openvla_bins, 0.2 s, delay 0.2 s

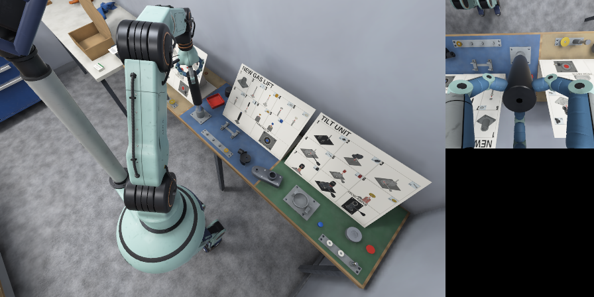R -140 -329 942, 4 51 86, -21 -83 51, 41, tips 0 -29 133, 25 14 132, -25 14 132. Base. Camera 936, -4 -49 -87

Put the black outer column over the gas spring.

128 132 137 128 128 128 47 128 128 128 128 128 128 128 128 128 128 128 128
